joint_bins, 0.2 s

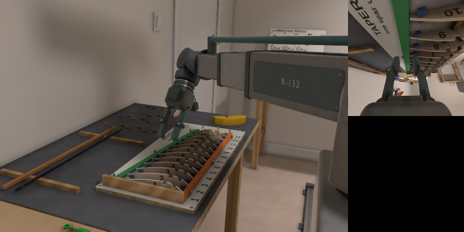R joints 46 86 111 111 27 -105 56, 542 -364 57, 8 54 -84, -99 15 0, 32. Torso joints 659. Camera 171 502 397, 36 -89 -29, -92 -39 2

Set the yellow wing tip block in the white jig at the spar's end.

136 133 132 132 119 131 138 157 128
